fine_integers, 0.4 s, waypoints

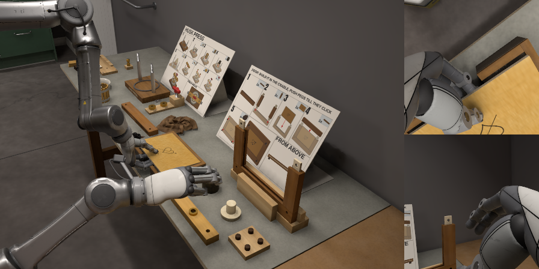R 571 -420 216, 83 13 -54, 48 -65 59, 56, tips 13 15 134, 25 86 135, 7 87 136, -11 43 71. L 610 -24 47, 91 0 -43, 43 0 91, 0, tips 17 -44 134, 30 -60 135, 6 -61 135, -11 -63 131. Base. Camera 212 -1024 791, 43 73 -53, 86 -51 0
57112,-41985,21632,22548,11344,13122,5588,1270,1478,13404,2524,8650,13507,664,8723,13565,-1080,4346,7128,60983,-2437,4692,15232,15242,9630,44,1744,-4365,13371,2951,-5969,13529,636,-6089,13472,-1128,-6335,13053,0,0,0

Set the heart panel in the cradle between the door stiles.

57106,-41977,21648,22538,11351,13104,5608,1284,1419,13390,2523,8651,13505,653,8731,13564,-1079,4345,7137,60931,-2487,8793,14016,13983,10739,0,2238,-8033,11285,2051,-3769,12429,575,-5017,12919,-1127,-6047,12958,-19,-6,1
